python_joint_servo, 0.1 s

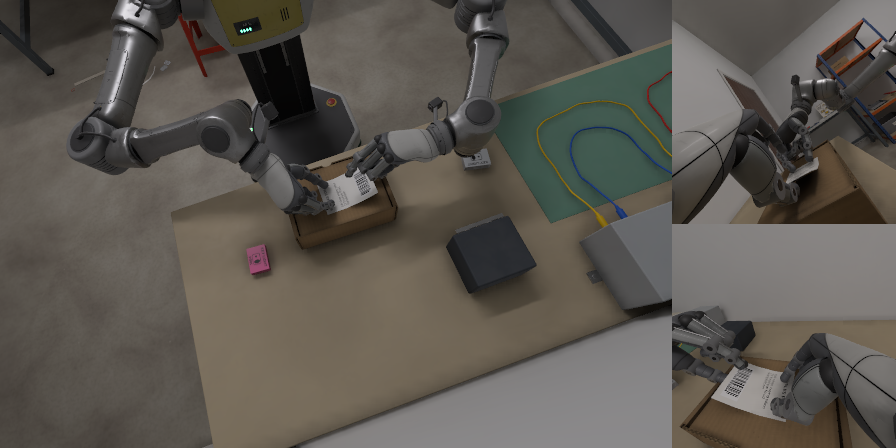R joints 67 47 -53 114 51 -62 99, 689 -6 90, 3 66 -75, 100 -5 -1, 15, tips 15 29 134, 16 72 135, 7 47 80, -11 43 71. L joints 71 55 -72 75 -4 53 85, 686 75 117, 2 -73 -68, -2 68 -73, 31, tips 13 -17 134, 16 -82 135, 7 -47 80, -11 -44 71. Torso joints 535. Base. Camera 1023 -35 765, -36 4 -93, 32 94 -9
right.servo_j([1.176, 0.828, -0.926, 1.992, 0.893, -1.081, 1.723])
right.gripper.move(0.015)
right.move_thumb(0.015, 0.029, 0.134)
right.move_index(0.016, 0.072, 0.135)
right.move_middle(0.007, 0.047, 0.080)
right.move_ring(-0.011, 0.043, 0.071)
left.servo_j([1.243, 0.959, -1.251, 1.317, -0.072, 0.932, 1.486])
left.gripper.move(0.031)
left.move_thumb(0.013, -0.017, 0.134)
left.move_index(0.016, -0.082, 0.135)
left.move_middle(0.007, -0.047, 0.080)
left.move_ring(-0.011, -0.044, 0.071)
torso.move(0.535)
base.move(0.000, 0.000, 0.000)

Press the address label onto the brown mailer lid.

right.servo_j([1.175, 0.827, -0.929, 1.989, 0.898, -1.083, 1.722])
right.move_thumb(0.015, 0.028, 0.134)
right.move_index(0.015, 0.073, 0.135)
left.servo_j([1.239, 0.969, -1.250, 1.306, -0.069, 0.953, 1.483])
left.gripper.move(0.027)
left.move_thumb(0.014, -0.019, 0.134)
left.move_index(0.016, -0.078, 0.135)
